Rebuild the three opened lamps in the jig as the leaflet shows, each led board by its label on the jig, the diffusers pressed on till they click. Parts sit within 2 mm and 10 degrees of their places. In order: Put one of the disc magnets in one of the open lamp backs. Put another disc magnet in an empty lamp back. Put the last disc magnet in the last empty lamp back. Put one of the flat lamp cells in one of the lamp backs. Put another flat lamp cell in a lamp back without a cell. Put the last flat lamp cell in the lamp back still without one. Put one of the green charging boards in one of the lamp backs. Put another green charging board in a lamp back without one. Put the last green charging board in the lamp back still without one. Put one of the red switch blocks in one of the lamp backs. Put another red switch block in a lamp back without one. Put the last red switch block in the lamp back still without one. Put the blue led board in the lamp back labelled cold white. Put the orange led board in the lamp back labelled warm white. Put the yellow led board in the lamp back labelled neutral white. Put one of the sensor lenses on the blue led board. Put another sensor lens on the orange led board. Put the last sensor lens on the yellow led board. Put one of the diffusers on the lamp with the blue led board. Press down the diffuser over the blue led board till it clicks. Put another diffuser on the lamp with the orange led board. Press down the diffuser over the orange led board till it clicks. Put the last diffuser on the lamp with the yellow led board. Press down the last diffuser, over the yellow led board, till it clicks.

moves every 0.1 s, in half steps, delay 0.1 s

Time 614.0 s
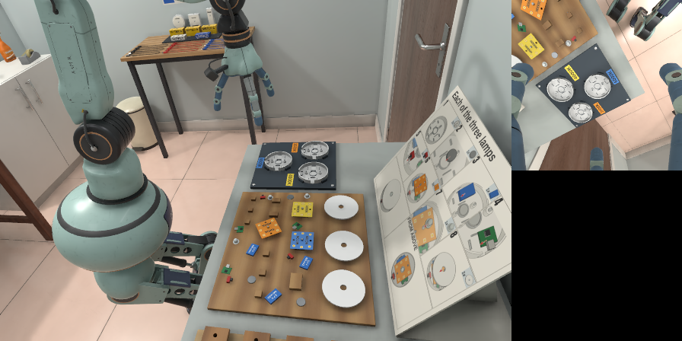C538 R482593437501600500471500596142t500418647i571541647m429541647e399508443

hold
R500496500
R500484500e498484499
R500468500e499468497
R502454501e499460497
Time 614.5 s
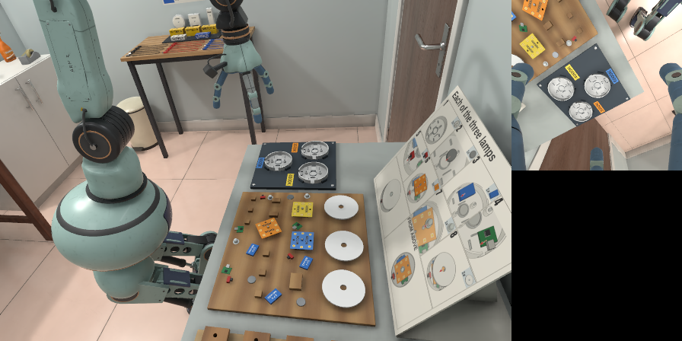C538 R482590437501600500471500596142t500418647i571541647m429541647e399507443

R502450501e496460499
R500450500e498460499
R500458500e498460499
R502462501e500460500
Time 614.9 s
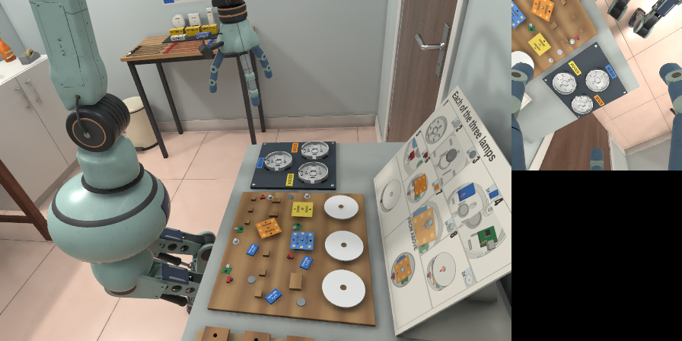C538 R482579437501600500471500596142t500418647i571541647m429541647e398498442

R502460501e500460500
R500460500e498460499
R500462500e500460500
R500470500e503458499
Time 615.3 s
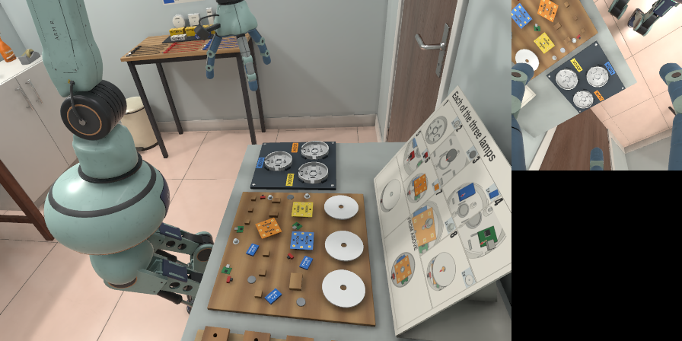C538 R483570437501600500471500596142t500418647i571541647m429541647e398489442

R500484500e504466500
R498498499
hold
hold
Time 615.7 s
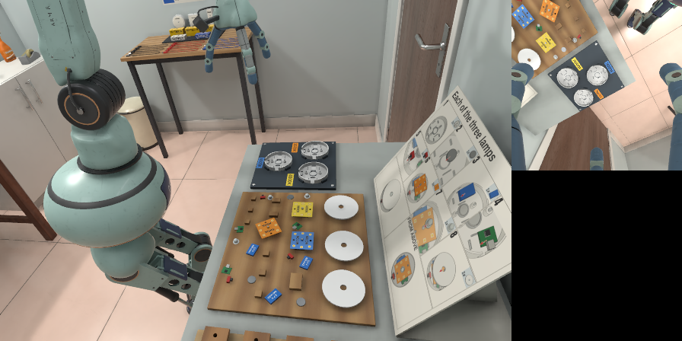C538 R483568437500600500471500596142t500418647i571541647m429541647e399482442

hold
R503502503500504500500t500501500i499500500m501500500
R506514524500518500500t500512500i490494500m510494500
R507526548500534500500
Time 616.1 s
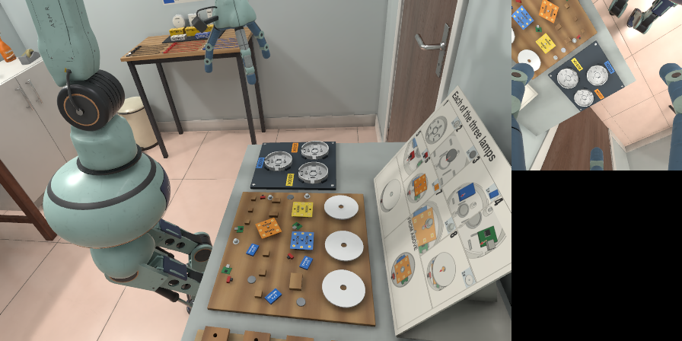C538 R483568437501600500474500597142t500419647i570540647m430540647e399483442

R509536566500550500500t500510499i491495499m509495499
R512540571500556500500t500507499i497499499m503499499
R509536561500548500500t500505500i496498500m504498500
R506526545500536500500t500498501i494496501m506496501
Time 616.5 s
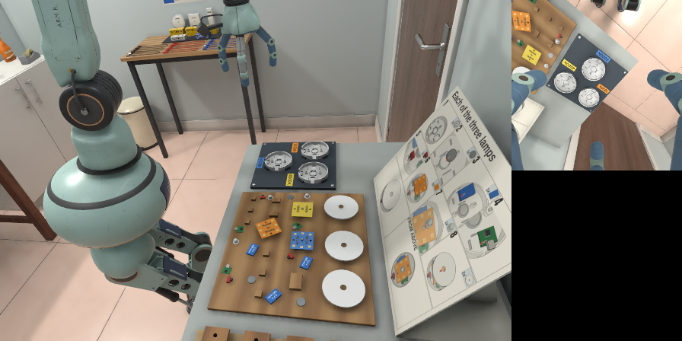C538 R485576451500600499511501599120t500433646i559534646m441534646e403483442

R503514525502520501500t500510503i477486501m523486501
Rt500501500i497498500m503498500
Rt500516500i483490499m517490499
Rt500496498i511506499m489507499
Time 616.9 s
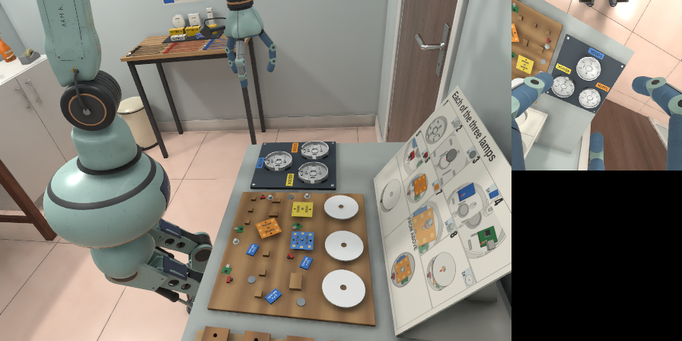C538 R485579456500600500523500597097t500438648i547527648m453527648e407484442

Ri510506499m490506499
hold
hold
hold
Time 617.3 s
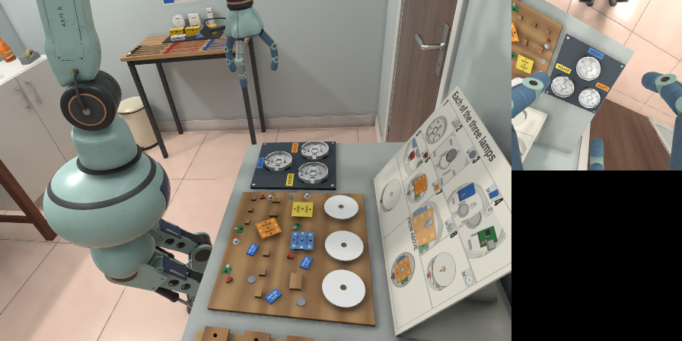C538 R485579456500600500523500597112t500435647i555532647m445532647e407484442

hold
B500500499
B498496492
B495490479
B490483464
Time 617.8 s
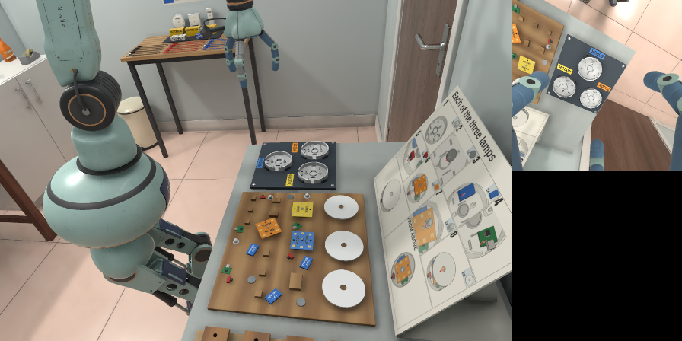C538 R485579454500600500525500597113t500435646i556532647m444532647e406484442

B486477451
B484472441
B482469434
B481468430
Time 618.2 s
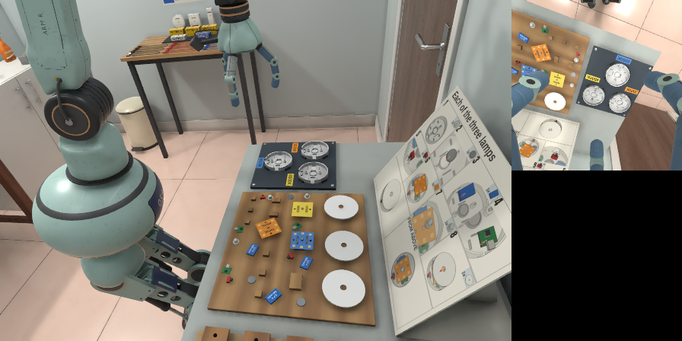C538 R483579427500600500540500592113t500435646i556532647m444532647e404484430

B481469431
B482470434
B484474442
B487478452
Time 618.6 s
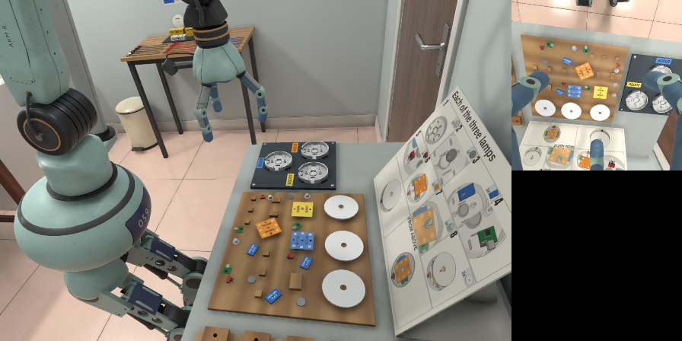C538 R474579394500600501558500582113t500435646i556532647m444532647e397484413

B490484465
B494490479
hold
hold
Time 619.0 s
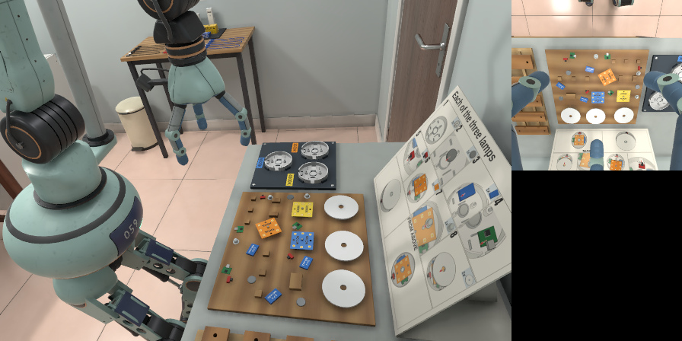C538 R467579380500600501565500576113t500435646i556532647m444532647e392484404

hold
hold
hold
hold
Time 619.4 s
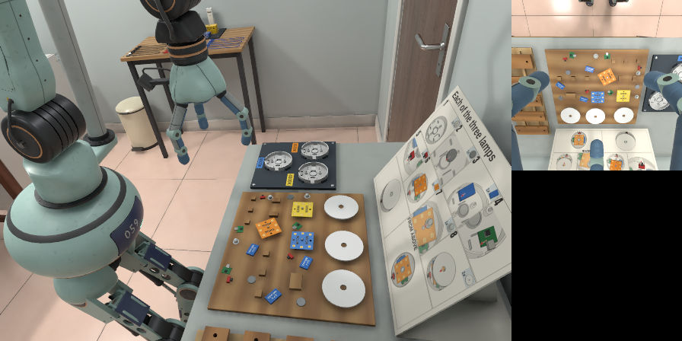C538 R468579381500600500565500576113t500435646i556532647m444532647e392484405

hold
R503490493500502500500t500504500i498499500m502499500
R505490482500504500500t500514500i490494500m510494500
R510534468500510500500t500513500i490494500m510494500
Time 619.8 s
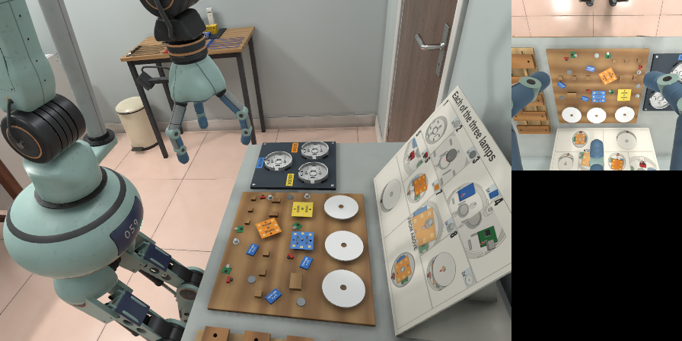C538 R468578379500600500566500575111t500437646i555532647m445532647e392484404

R515584456500516500500i490494500m510494500
R517608451500520500500t500503500i490494500m510494500
R517612449498520499500t500502500i490494500m510494500
R515614450498520499500t500504500i490494500m510494500
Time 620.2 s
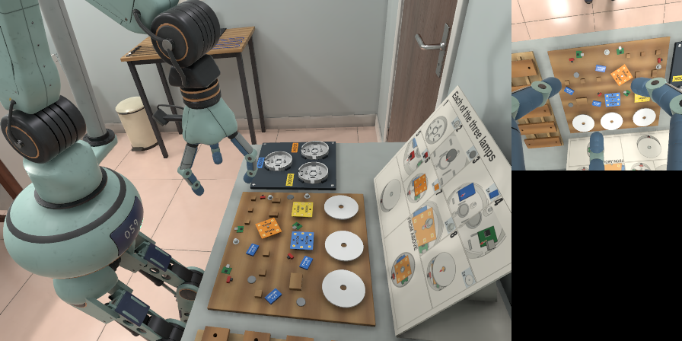C538 R471595370499600501575500567083t500449647i542524647m458524647e402487400

R515614450499520497500t500508500i490494500m510494500
R515614450499520497500t500512500i489494500m511494500
R516614453498520499500t500512500i489494500m511494500
R512606462498516499500t500512500i489494500m511494500
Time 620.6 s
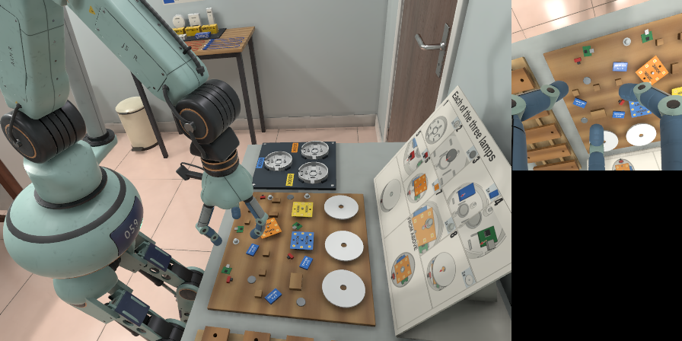C538 R475620359499600501584500555057t500459647i530517647m470517647e419496390

R508596473499510497500t500512500i490494500m510494500
R506576485499506497500t500512500i495497500m505497500
R502554494t500506500
R500528500t500508497i487493495m513493495
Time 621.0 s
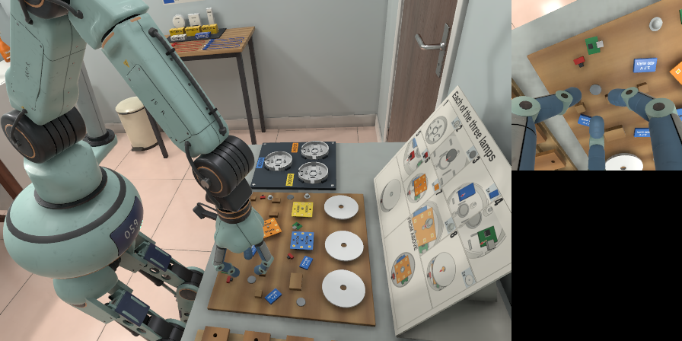C538 R476639354500600501587500549032t500474647i520511647m480512647e432507381

R499508502t500504500i498499500m502499500
Rt500510496i488493494m512493494
Rt500501502i505503502m495502502
hold
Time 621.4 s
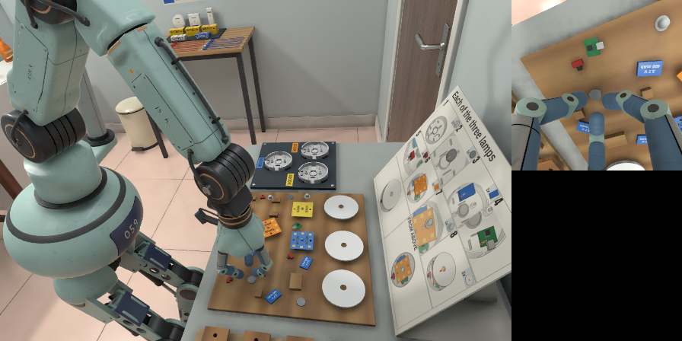C538 R476641354500600500587500549014t500482644i512507644m488507644e433509381

Rt500497502i507504503m493504503
hold
hold
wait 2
R501504498
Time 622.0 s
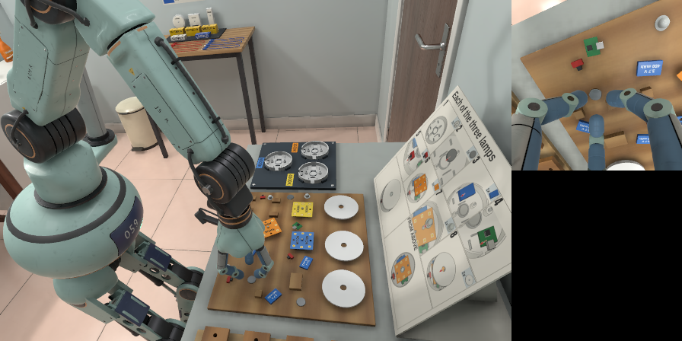C538 R476641354500600500587500549026t500479646i518510646m482510646e433508381

R501510498
R501512498
R501510498
R501510498
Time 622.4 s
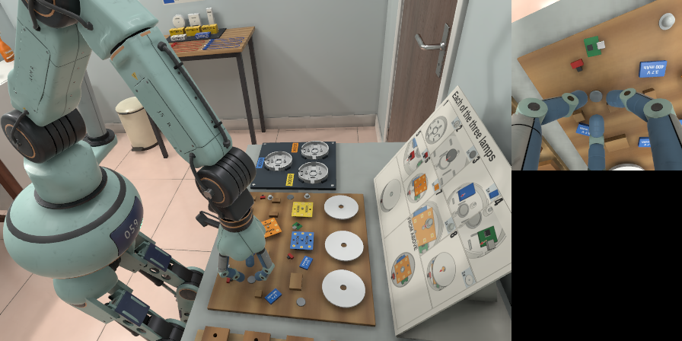C538 R476643353500600500587500549026t500479646i518510646m482510646e434510380

R501512498
R500512500
R500510500
R500508500
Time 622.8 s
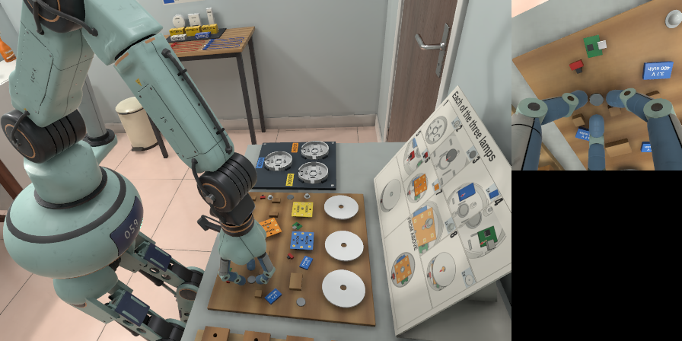C538 R476646353500600500587500549026t500479646i518510646m482510646e436511379

R500508500
R500506500
R500506500
R500506500
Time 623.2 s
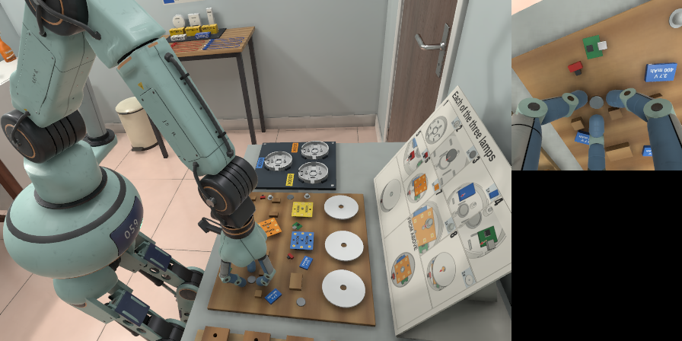C538 R477647353500600500587500549026t500479646i518510646m482510646e436512379

R500506500
R500500500
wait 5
Ri499500500
R499500502t500504500i496498500m504498500
hold
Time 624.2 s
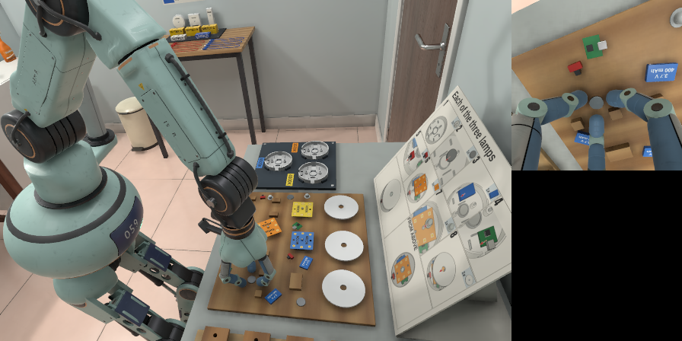C538 R477647353500600500587500549025t500479646i518510646m482510646e437512379

Rt500504500i496498500m504498500
Rt500504500i496498500m504498500
Rt500504500i496498500m504498500
Rt500504500i496497500m504498500
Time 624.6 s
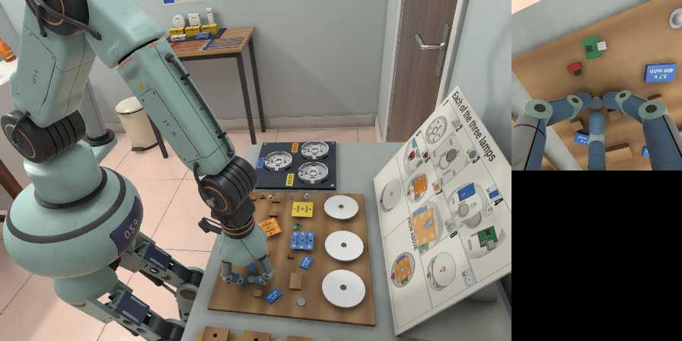C538 R477647353500600500587500549015t500485646i513508647m486508647e437512379

Rt500504500i496497500m505497500
Rt500504500i496497500m505497500
Rt500504500i495497500m505497500
Rt500504500i495497500m506497499
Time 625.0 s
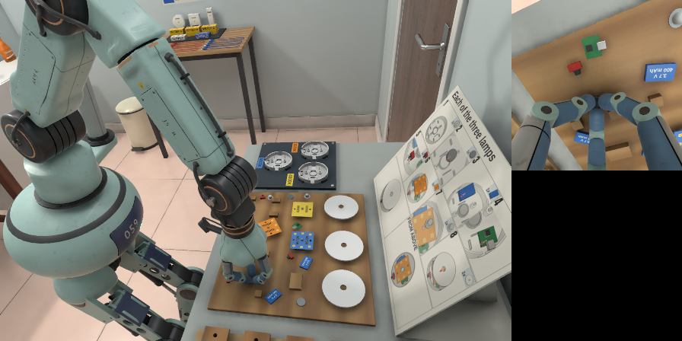C538 R477647353500600500587500549006t500490646i509505647m489506648e436512379

R498504499t500504500i494497499m501499499
Rt500501499i497498498m504498498
R500504500t500504498i493496496m508496496
Rt500506496i490494494m511494494
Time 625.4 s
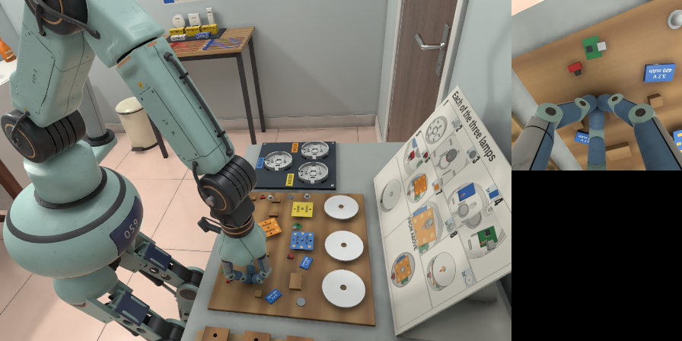C538 R476647353500600500587500549003t500491647i508504648m490505647e436512379

hold
hold
R498500499t500508496i488494493m512493493
R498496499t500511494i485492490m516491490
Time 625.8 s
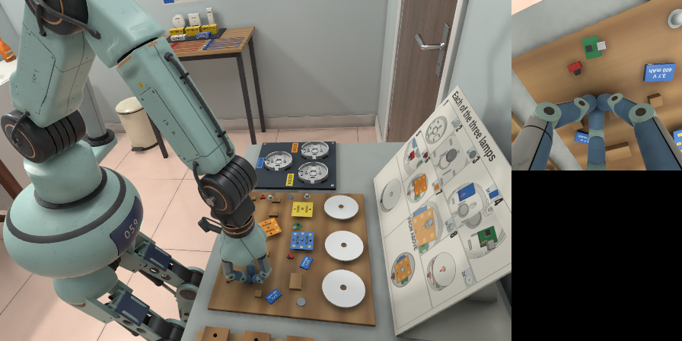C538 R477647353500600500587500549003t500491647i508504647m491505647e436512379

R500494500
R502492501
R502492501
R501492498
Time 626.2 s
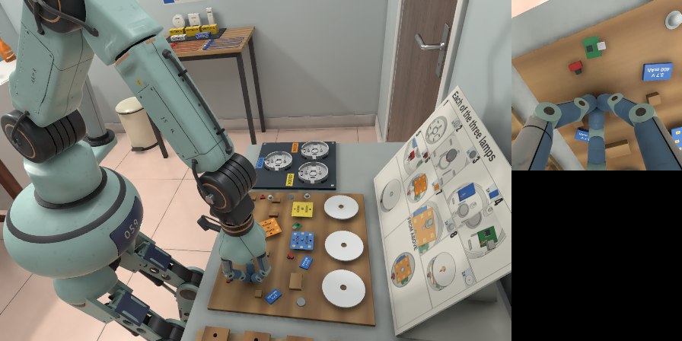C538 R476645353500600500587500549003t500491647i508504647m491505647e436511379

hold
hold
hold
R500472504
R503444514500496500500
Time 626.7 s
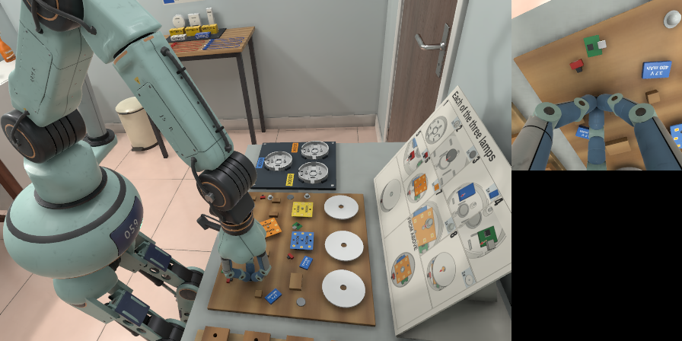C538 R477645353500600500587500549002t500491647i508504647m491505647e435511379

R509440550500486500500
R518452588500474500500
R524460610499468502500
R525466614499468502500
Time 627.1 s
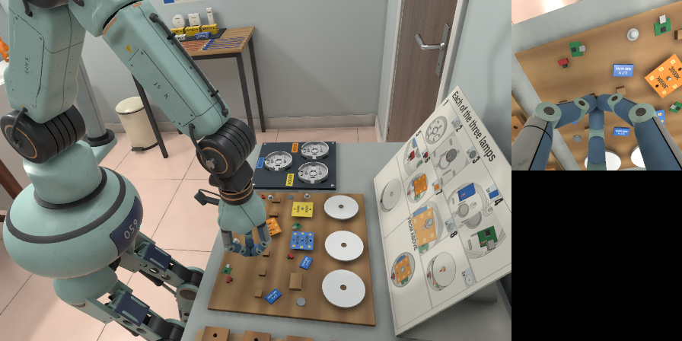C538 R479633364500600500582500558002t500491647i508504647m491505647e430503388

R523466618502468501500
R522468617502468501500
R523468618502468501500
R523470618502468501500
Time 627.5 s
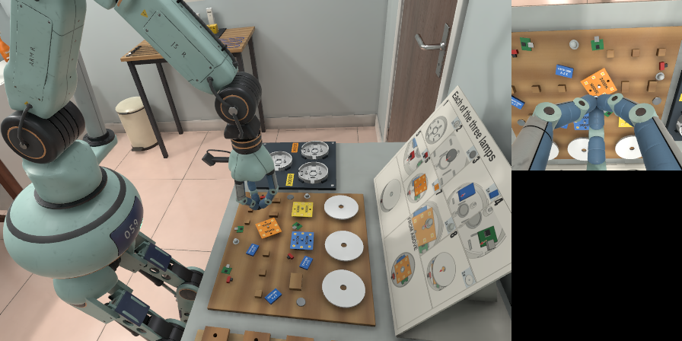C538 R484626389500600499565501576003t500491647i508504647m491505647e427499400

R525468619503468499500
R525468619503466499500
R523470618502468501500
R525470619502468501500
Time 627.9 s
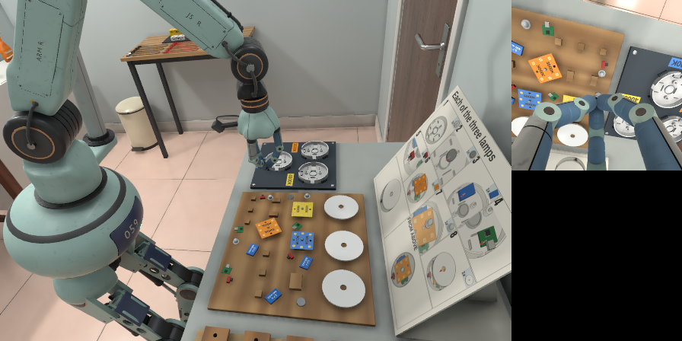C538 R489619415500600499545501590003t500491647i508504647m491505647e426497409

R523470618502468501500
R522474616502470501500
R521492602503480499500
R518512582503490499500
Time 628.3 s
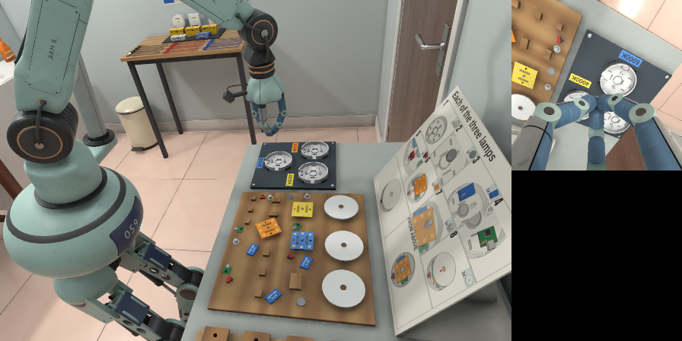C538 R494612442500600499522501598003t500491647i508504647m491505647e428500419

R510530547
R502540516
R500528500
hold
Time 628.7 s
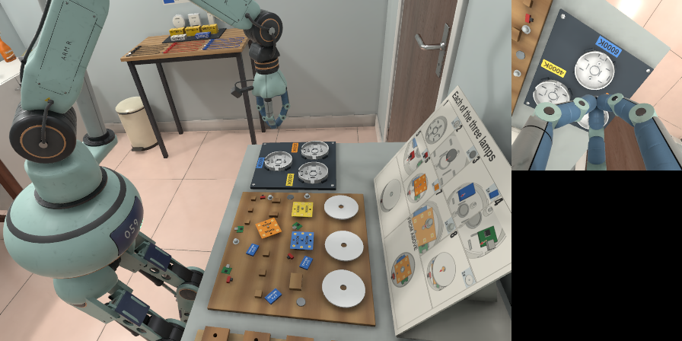C538 R496617453500600500517501598003t500491647i508504647m491505647e432504425

hold
hold
R499528497
R497560497500502500500
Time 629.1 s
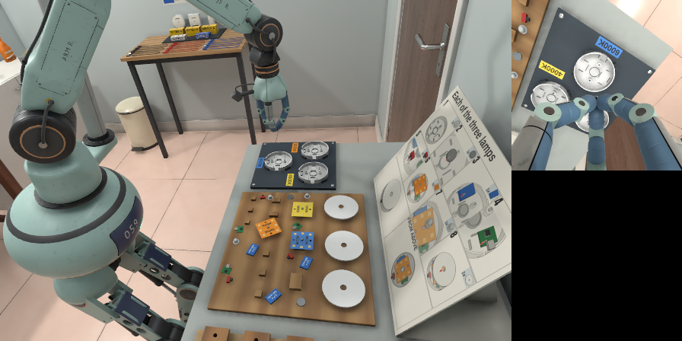C538 R496619453500600500518500598003t500491647i508504647m491505647e433505425

R497580497
R497586497500502500500
R497576497
R499556497
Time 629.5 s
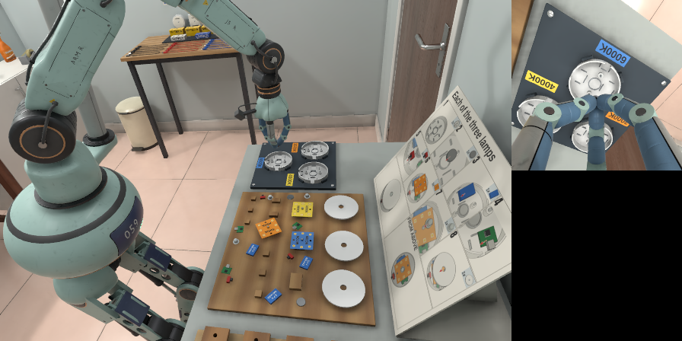C538 R496634452500600500519500598003t500491647i508504647m491505647e440511427

R500530500
hold
hold
hold
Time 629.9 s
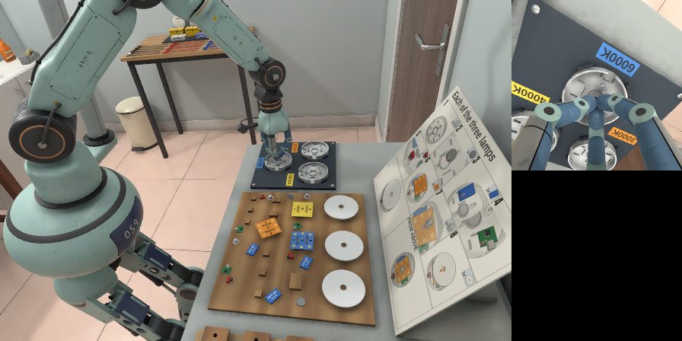C538 R496642452500600500519500598003t500491647i508504647m491505647e443515428

R500500500
R503504499
R503506499
R502508501
R502508501
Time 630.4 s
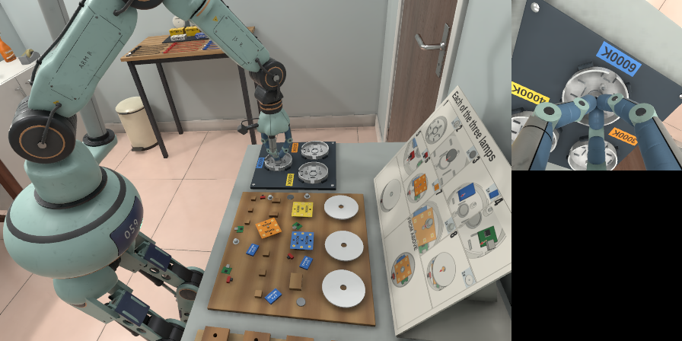C538 R496643452500600500519500598003t500491647i508504647m491505647e443516428

R500508500
R500506500
hold
hold
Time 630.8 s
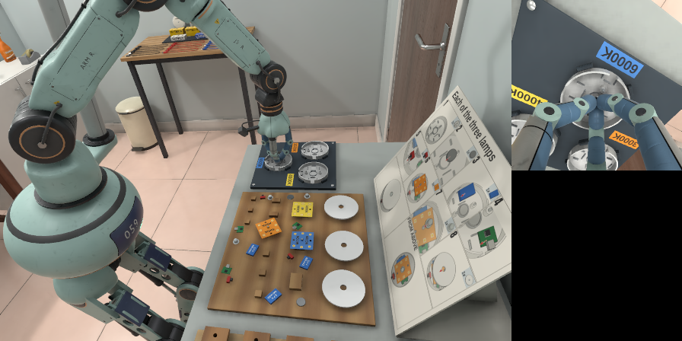C538 R496644452500600500519500598003t500491647i508504647m491505647e444517429

R500500500
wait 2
R500502500
R500504500
R500506500
hold
R500504500
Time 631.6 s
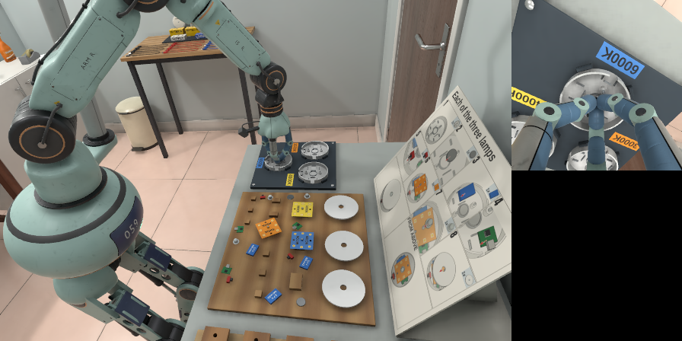C538 R496645452500600500519500598003t500491647i508504647m491505647e445517429

R500506500
R500500500
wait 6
Rt500508495i488494492m513493492
Rt500502498i496498496m505497496
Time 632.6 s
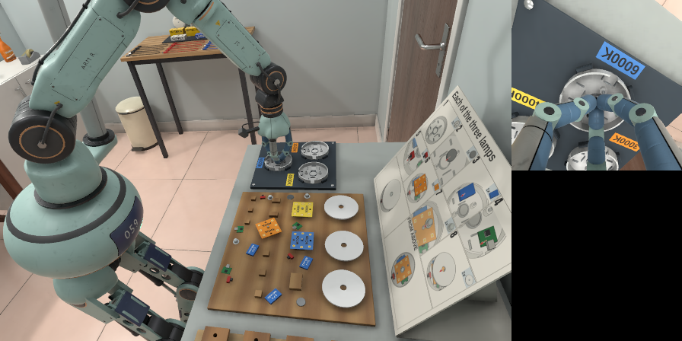C538 R496645452500600500519500598003t500491647i508504647m491505647e445517429

Rt500497500i503502499m499501499
Rt500496500i504503499m497502499
Rt500495501i504504501m497503500
Rt500497501i503502501
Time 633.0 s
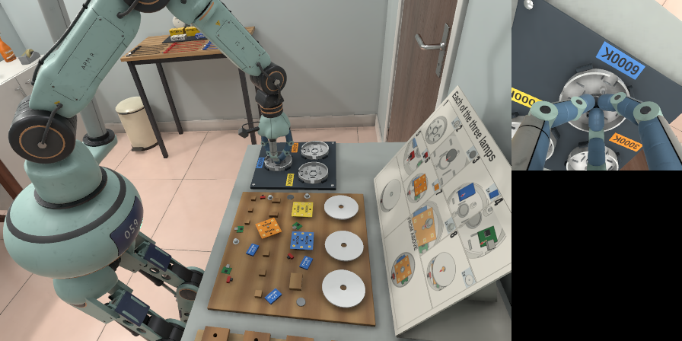C538 R496645452500600500519500598008t500488646i510506646m490506646e445517429

R500496500t500499500m499501500
R500490500t500497500i503502500m497502500
R500480500t500492500i507504500m493504500
R500472500
